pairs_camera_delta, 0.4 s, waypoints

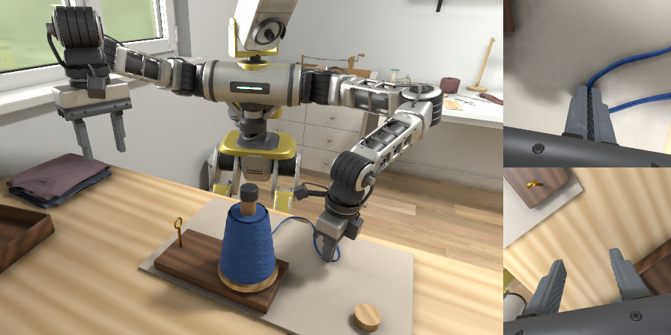R -275 -34 593, -2 89 46, -72 31 -63, 50. L 163 186 678, -9 86 50, 61 -35 71, 3. Base. Camera 495, 2 -89 -46

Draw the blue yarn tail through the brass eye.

R: position x=+0 y=+0 z=+0 rotation rx=+0.0 ry=-0.1 rz=-0.1 grip=-1 | L: position x=-4 y=+4 z=-19 rotation rx=-0.2 ry=+7.5 rz=+3.9 grip=-3 | base forward=+0 left=+0 turn_left=-0.1
